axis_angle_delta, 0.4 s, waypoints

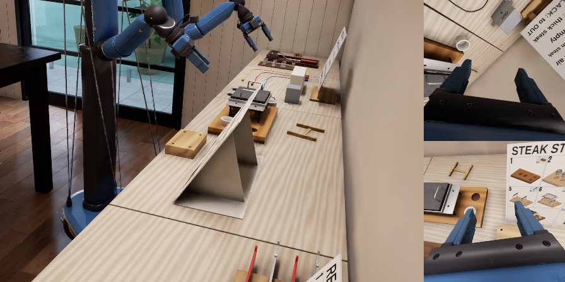R 516 -239 286, 70 31 -64, 41 -91 0, 71. L 495 424 281, 65 9 -76, 54 64 54, 81. Base. Camera 1117 -1517 603, -36 85 -38, 90 43 10

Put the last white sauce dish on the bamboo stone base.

right position: -1.5 -6.2 5.4; rotation: 0.01 0.00 -1.00 16.6
left position: 2.1 -1.3 -2.6; rotation: -0.82 0.08 0.56 34.5
base: 0.0 0.0 0.0
